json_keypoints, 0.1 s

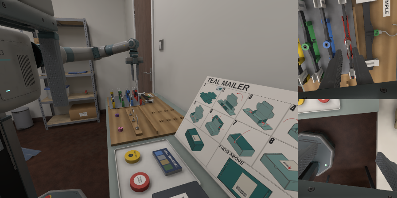R 456 -392 277, 0 0 -100, 0 -100 0, 128. L 565 529 185, 0 0 -100, 97 25 0, 22. Base. Camera 612 -589 352, 5 96 -29, 100 -6 -3
{"right": {"points": [456.6, -391.8, 397.1, 456.3, -317.7, 277.2, 456.3, -465.7, 277.1]}, "left": {"points": [564.5, 529.6, 305.0, 585.2, 534.5, 185.0, 544.3, 524.1, 184.9]}, "base": [0.0, 0.0, 0.000]}

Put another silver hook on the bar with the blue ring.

{"right": {"points": [456.9, -392.1, 396.9, 456.4, -318.0, 277.0, 456.5, -466.0, 276.9]}, "left": {"points": [561.1, 472.0, 316.9, 581.5, 477.1, 196.9, 540.6, 466.7, 196.9]}, "base": [0.0, -0.1, 0.000]}
